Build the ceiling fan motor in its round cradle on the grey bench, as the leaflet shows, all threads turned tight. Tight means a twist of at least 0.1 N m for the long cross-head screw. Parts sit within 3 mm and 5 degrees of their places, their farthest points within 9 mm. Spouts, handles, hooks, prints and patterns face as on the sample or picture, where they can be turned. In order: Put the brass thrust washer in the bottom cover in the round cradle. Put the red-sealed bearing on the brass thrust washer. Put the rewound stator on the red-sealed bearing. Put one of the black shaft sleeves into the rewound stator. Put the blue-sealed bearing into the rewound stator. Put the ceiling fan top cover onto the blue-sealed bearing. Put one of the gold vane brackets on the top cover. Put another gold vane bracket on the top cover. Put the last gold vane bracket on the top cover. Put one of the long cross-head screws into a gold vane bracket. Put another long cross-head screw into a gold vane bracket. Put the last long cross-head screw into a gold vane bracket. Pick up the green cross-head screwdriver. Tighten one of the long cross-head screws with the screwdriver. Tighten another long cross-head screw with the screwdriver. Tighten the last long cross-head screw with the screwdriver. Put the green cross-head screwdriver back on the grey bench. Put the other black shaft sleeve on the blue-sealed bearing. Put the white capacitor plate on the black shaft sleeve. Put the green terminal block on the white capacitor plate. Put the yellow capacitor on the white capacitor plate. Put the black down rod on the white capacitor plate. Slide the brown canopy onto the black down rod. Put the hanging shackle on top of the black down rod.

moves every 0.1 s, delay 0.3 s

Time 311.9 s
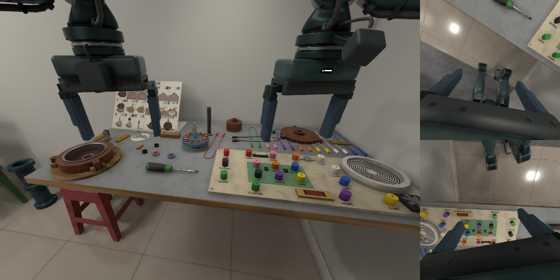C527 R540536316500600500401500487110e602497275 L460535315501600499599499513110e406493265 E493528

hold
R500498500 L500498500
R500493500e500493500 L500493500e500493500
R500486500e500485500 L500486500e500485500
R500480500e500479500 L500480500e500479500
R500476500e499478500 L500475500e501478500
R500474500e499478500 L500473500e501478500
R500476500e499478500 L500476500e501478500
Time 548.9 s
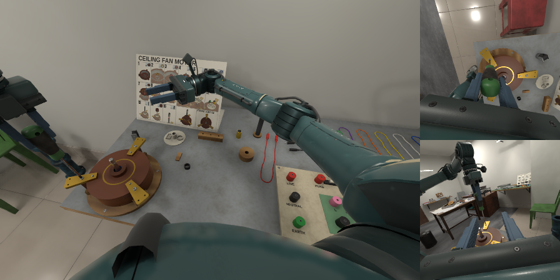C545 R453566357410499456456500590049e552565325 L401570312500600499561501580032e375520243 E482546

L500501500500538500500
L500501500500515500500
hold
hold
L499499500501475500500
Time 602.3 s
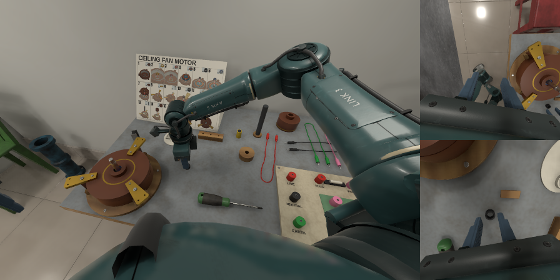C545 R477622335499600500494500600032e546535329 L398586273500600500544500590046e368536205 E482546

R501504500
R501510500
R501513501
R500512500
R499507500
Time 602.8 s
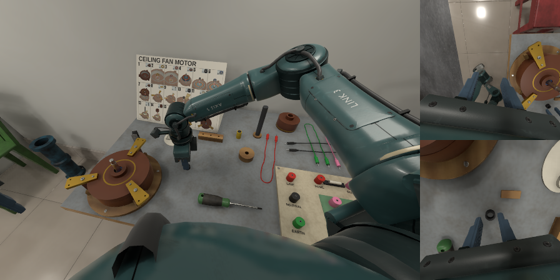C545 R477624335499600500494500600032e546536329 L398587273500600500544500590046e368536205 E482546

hold
hold
R500500500500500500468
hold
hold
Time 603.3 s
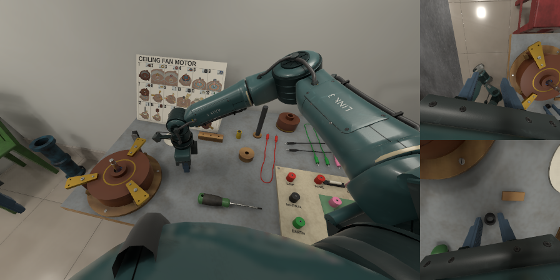C545 R477628335499600500494500600032e545539329 L398587273500600500544500590046e368536205 E482546

hold
hold
hold
R500493500
R500485500
R500472500
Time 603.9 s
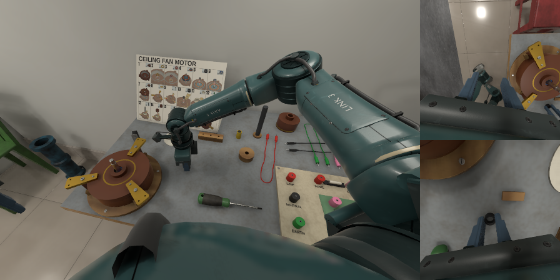C545 R477628335499600500494500600021e545539329 L398587273500600500544500590046e368536205 E482546

R500464499
R500462500
R500466500
R500476500
R500485500
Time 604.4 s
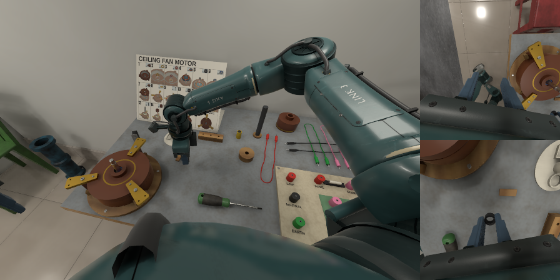C545 R477615335499600500494500600021e547533328 L398587273500600500544500590046e368536205 E482546

R500494500
hold
hold
R500500500
hold
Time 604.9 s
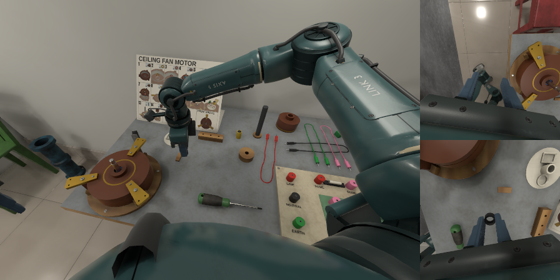C545 R477606335499600500494500600021e549527328 L398587273500600500544500590046e368536205 E482546

B501501505
B502503518
B504506536
B506508552
B507510561
B507510562
B507509555
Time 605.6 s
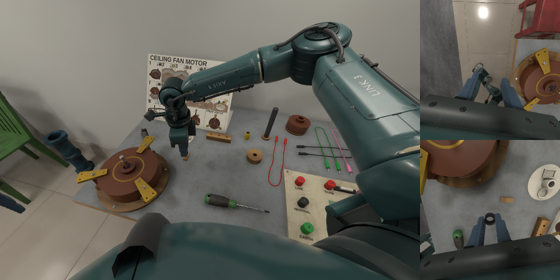C545 R477606335499600500494500600021e552527327 L398587273500600500544500590046e368536207 E482546

B505506541
B503503522
hold
hold
hold
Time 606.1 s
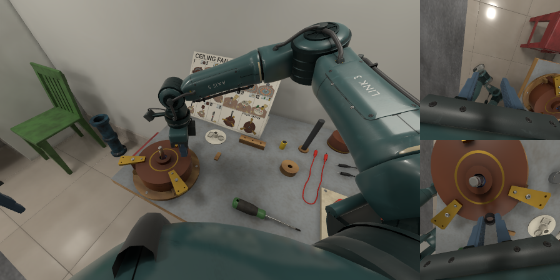C545 R477606335500600500494500600021e551527327 L398588273500600500544500590046e368536206 E482546

hold
R499499500
R495493500500502500500
R490484499500504500500
R482472498500508500500
R476465497500510500500
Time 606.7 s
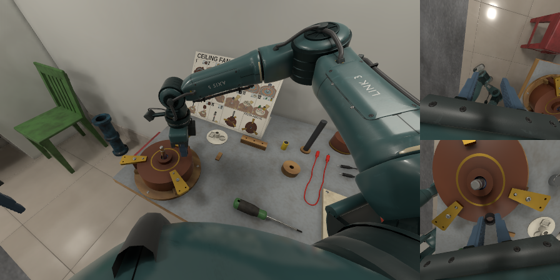C545 R477606335499600500494500600021e549527328 L398587273500600500544500590046e368536205 E482546

R472465497500511500500
R472472497500512500500
R477488497500510500500
R482502498500508500500
R490511499
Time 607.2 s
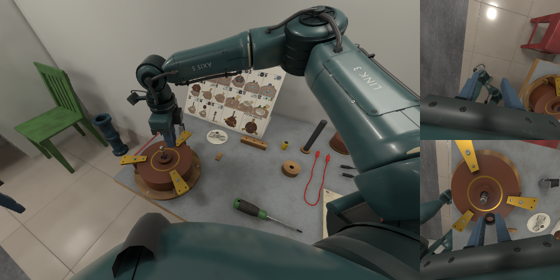C545 R467592334499600499508501600021e542521326 L398587273500600500544500590046e368536205 E482546

R496512500
R500508500
hold
hold
hold
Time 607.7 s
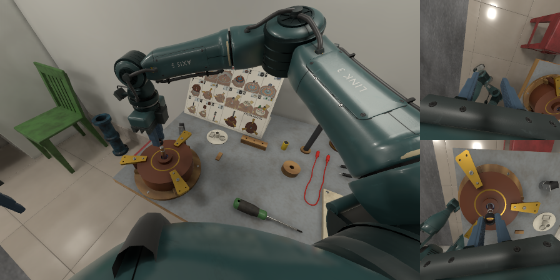C545 R459592333499600499520501598021e534522324 L398587273500600500544500590046e368536205 E482546

hold
hold
hold
R501500500
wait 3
R499504500
R499508501
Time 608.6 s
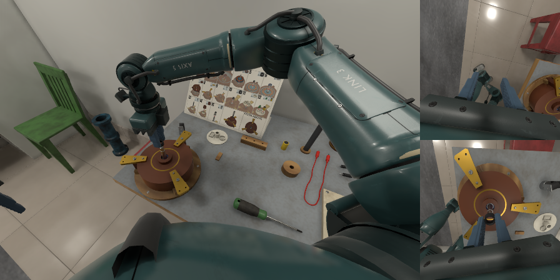C545 R460592333499600499520501598021e534522324 L398587273500600500544500590046e368536205 E482546

R500511501
R500511500
R500511500
R500512500
R500513500
R500512500
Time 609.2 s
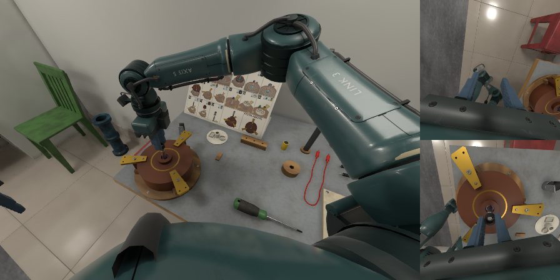C545 R460596333499600499520501598021e533524325 L398587273500600500544500590046e368536205 E482546

R500508500
hold
hold
hold
R499509500
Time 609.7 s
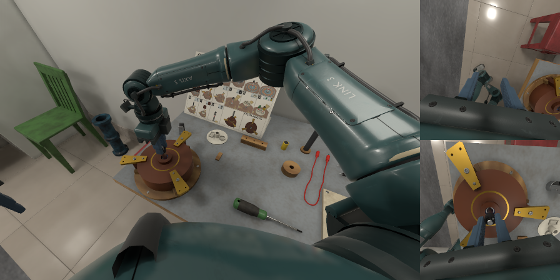C545 R460601333499600499520501598021e533527325 L398587273500600500544500590046e368536205 E482546

R499516500
R500519500
R500518501
R499516500
R499513500
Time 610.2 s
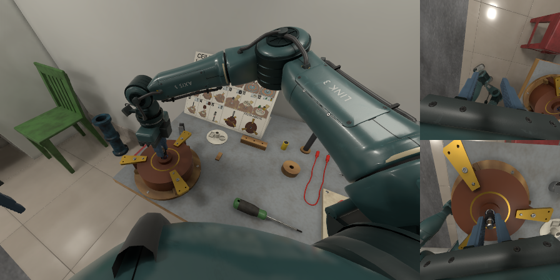C545 R460605333499600499520501598021e532528325 L398587273500600500544500590046e367536205 E482546

R500508500
R500504501
hold
hold
R500502501
R500501501500501500510
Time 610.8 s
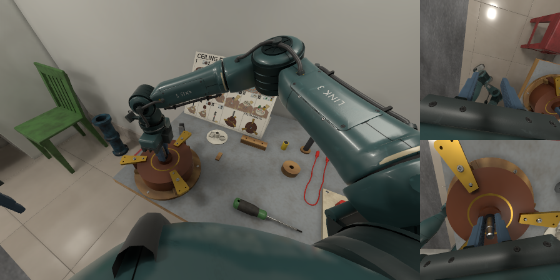C545 R460610333499600499520501598021e532532326 L398587273500600500544500590046e367536205 E482546

R500500501500501500509
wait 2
R500498500
R500490500e502491499
R500479500e502484498
R500467500e504482498
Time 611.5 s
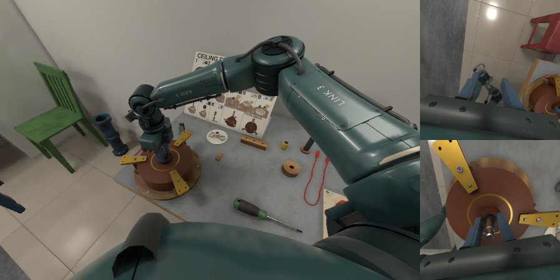C545 R460610333499600499521501598030e532532325 L398587273500600500544500590046e368536205 E482546

R501461500e506481498
R506466506e510484499
R514476513e515489501
R525491523e522497504
R534503530e529501505
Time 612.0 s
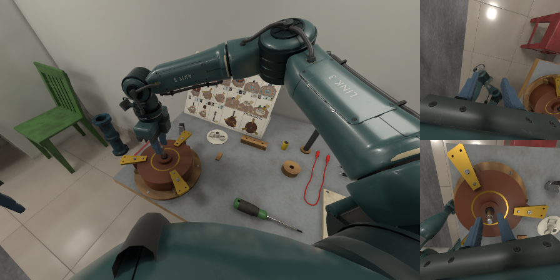C545 R460596333499600500521501598030e534523325 L398587273500600500544500590046e368536205 E482546

R538513534
R537518534
R537521534
R537521534
R537521534
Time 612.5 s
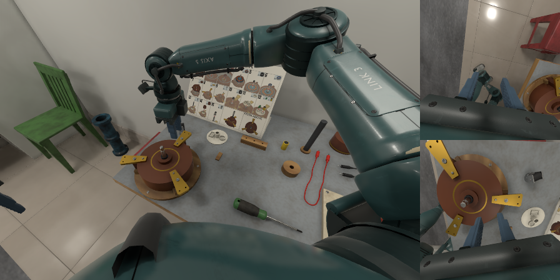C545 R473594346499600500521501598030e545523327 L398587273500600500544500590046e368536205 E482546

R537520534
R537520534
R536520533
R531523528
R523525521
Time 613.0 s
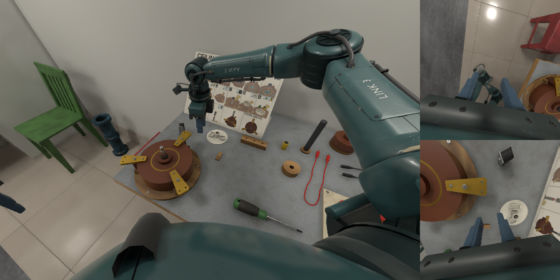C545 R493605364499600500521501598030e557531328 L398587273500600500544500590046e368536205 E482546

R512522512
R505516505
R501508501
R500503500
hold
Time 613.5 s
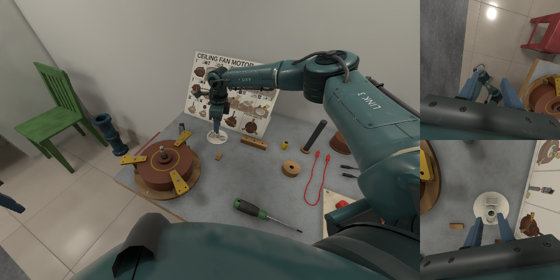C545 R507617377500600500521501598030e561539328 L398587273500600500544500590046e368536205 E482546

hold
R500505500500500501500
R500511500
R500515500
R499515500
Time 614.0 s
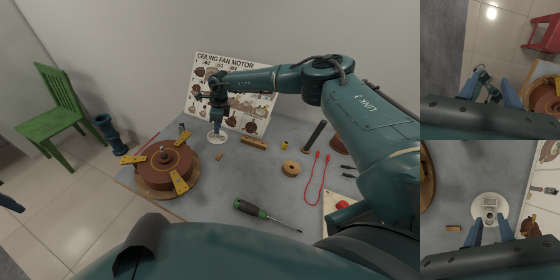C545 R507619377499600500521500598030e561540329 L398587273500600500544500590046e368536205 E482546

R500512500
R500508500
hold
R500501500
R500500500500500500470
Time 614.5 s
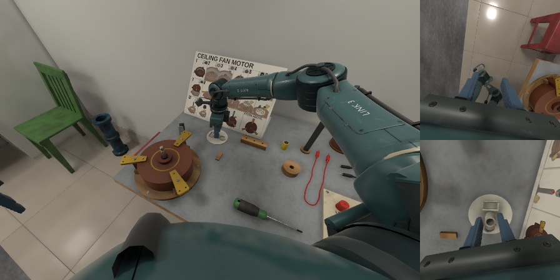C545 R507626377499600500521500598030e560544329 L398587273500600500544500590046e368536205 E482546

hold
hold
hold
hold
hold
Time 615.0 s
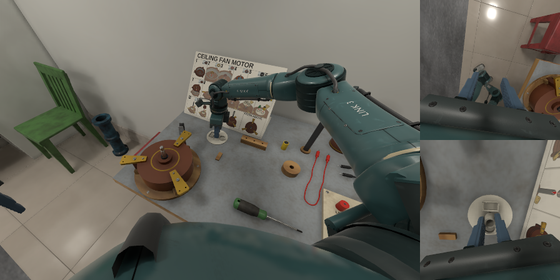C545 R507626377499600500521500598021e560544329 L398587273500600500544500590046e368536205 E482546

R499490499
R497479498e503485501
R490465492e503475499
R482458484e501474499
R476456478e499474498
R472459474
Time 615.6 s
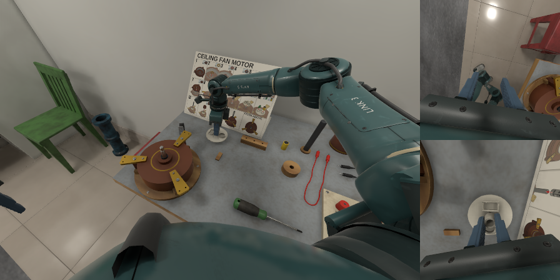C545 R506621376499600500521500598020e560542329 L398587273500600500544500590046e368536205 E482546

R468464471
R466470469
R464474467500501500500
R463476466
R462478465
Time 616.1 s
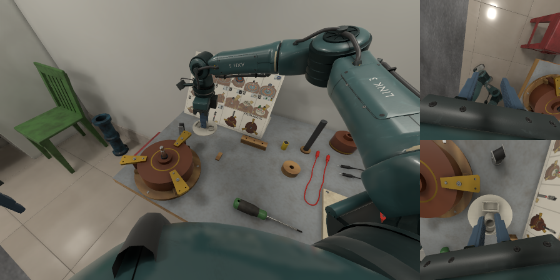C545 R492599363499600500521500598020e558528328 L398587273500600500544500590046e368536205 E482546

R461480465
R461484465
R462488466e470489493
R469498471
R476507478
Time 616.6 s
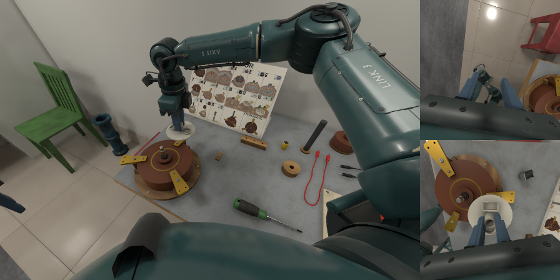C545 R472587345499600500521500598020e547521326 L398587273500600500544500590046e368536205 E482546

R487514487
R494514495
R499509499
hold
hold
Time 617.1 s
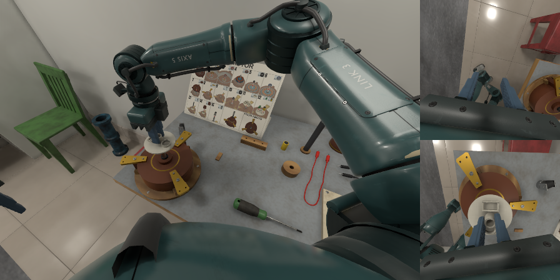C545 R460589333499600500522501598020e535520324 L398588273500600500544500590046e368536205 E482546

hold
R500504501
R501508501
R501511500
R500510500
R499511500
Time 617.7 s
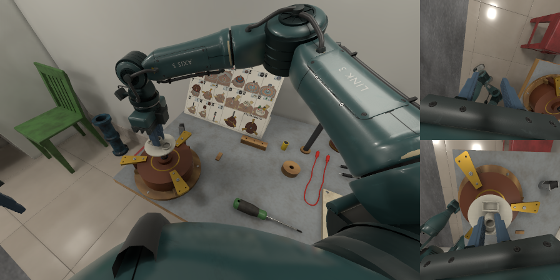C545 R460592333498600500521501598020e534521324 L398588273500600500544500590046e368536205 E482546

R500513500
R500516500
R500514500
R500510500
hold
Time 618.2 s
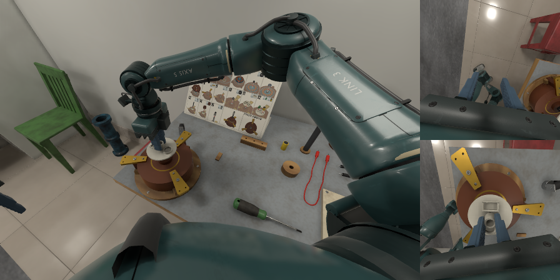C545 R460597333498600500522501598020e534524325 L398588273500600500544500590046e367536205 E482546

hold
hold
R500509500
R500514500
R500517500
R500516500
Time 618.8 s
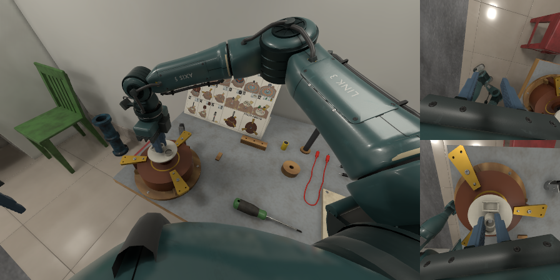C545 R460599333498600500522500598020e533525325 L398588273500600500544500590046e367536205 E482546

R500515500
R500513500
R500510500
hold
hold
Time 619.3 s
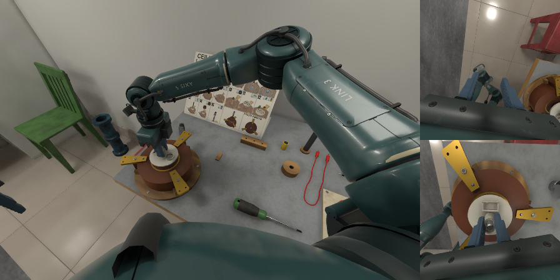C545 R460605333498600500522500598020e533528325 L398588273500600500544500590046e367536205 E482546

R500503500
R500501500500499500510
R500501500500499500509
R500500500
hold
R500497500
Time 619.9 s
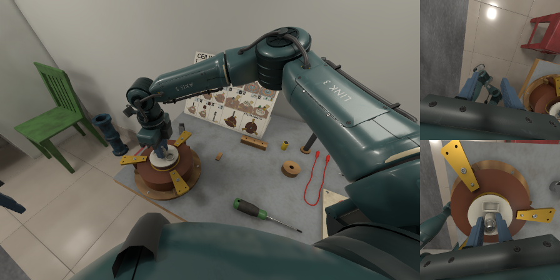C545 R460605333498600500521500598029e533528325 L398588273500600500544500590046e368536205 E482546

R500489501
R501479500
R502473500
R507472501
R521483503
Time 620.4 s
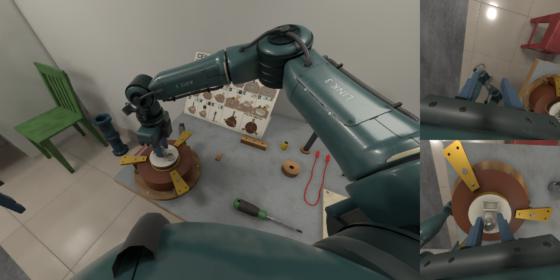C545 R460602333498600500521500598029e533528325 L398588273500600500544500590046e368536205 E482546

R536496504
R547506506e543495504
R551508507e547497502
R553508507499499500500e549498499
R553507506e548502497
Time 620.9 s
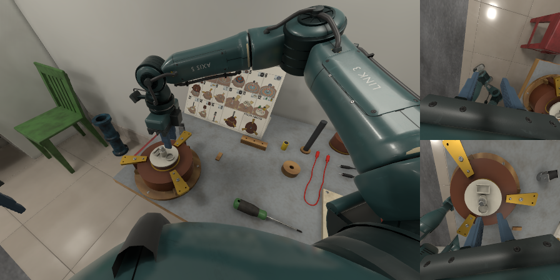C545 R470594334498600500521500598029e542522326 L398588273500600500544500590046e368536205 E482546

R549502506e546501494
R544498505
R532496504
R520497503
R509499502
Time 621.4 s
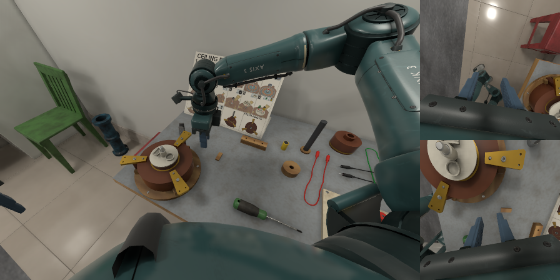C545 R497597338498600500520501598029e568521325 L398587273500600500544500590046e367536205 E482546

hold
hold
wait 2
B498498500
B494494500
B487487500
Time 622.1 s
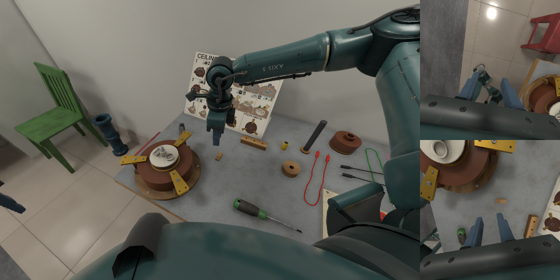C545 R505596339498600500520500598029e577521323 L398588273500600500544500590046e368536205 E482546

B481481500
B475475499
B470470499
B466467500
B465465500
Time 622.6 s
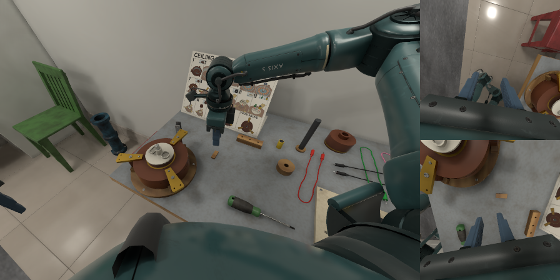C546 R505596339499600500520501598029e577521322 L398588273500600500544500590046e368536205 E482546

B465465500
R500500500 B466466499
B467468499
B471472499
B476476500
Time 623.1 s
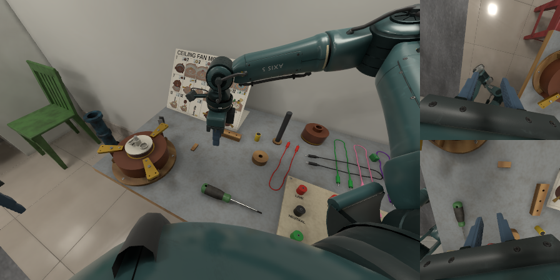C545 R505596339498600500520500598029e577521323 L398588273500600500544500590046e368536205 E482546

B483482500
B489489500
hold
hold
hold
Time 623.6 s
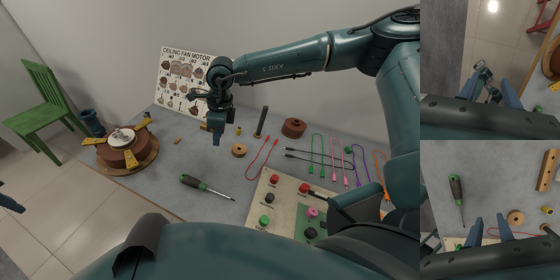C545 R505596339498600500520500598029e577521323 L398587273500600500544500590046e367536205 E482546

hold
hold
hold
hold
R510504501
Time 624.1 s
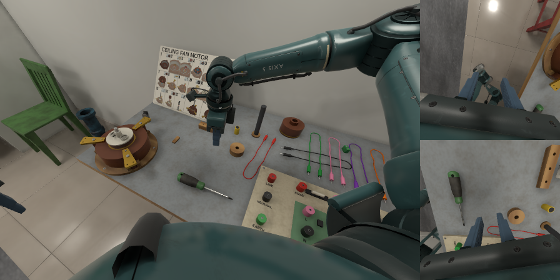C546 R505596339498600500520501598029e577521322 L398588273500600500544500590046e368536205 E482546

R522508503
R536513505
R546514506500499500508
R552512506
R553508506
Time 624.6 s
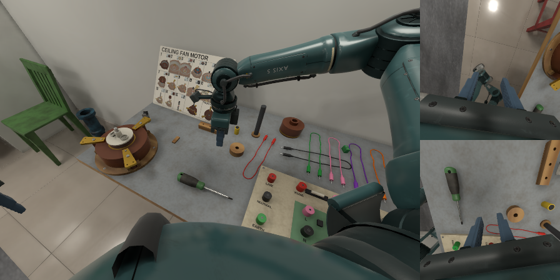C545 R509597340498600500520500598029e581522321 L398588273500600500544500590046e368536205 E482546

R553506507e537507474
R553506507500499499500
R553506507
R553506507
R553506507
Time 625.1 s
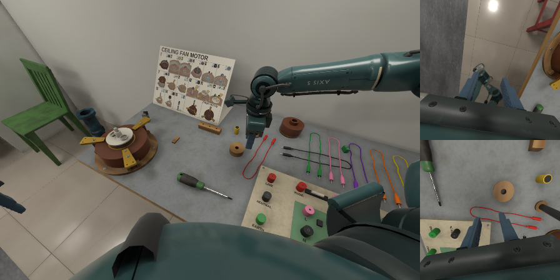C545 R536603344499600500519500598037e602528310 L398588273500600500544500590046e368536205 E482546

R553505507500499500500
R553505507
R554505507
R553506507500499499500
R554506507
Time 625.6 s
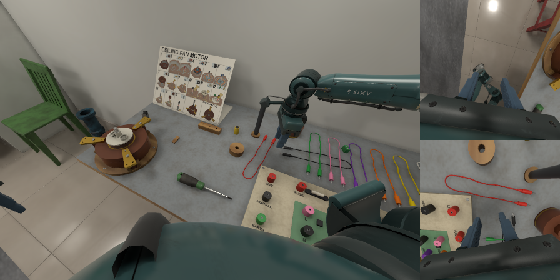C545 R564606348499600500518500598037e617535295 L398587273500600500544500590046e368536205 E482546

R553505507
R554505507
R553506507
R554506507501499500500
R553505507
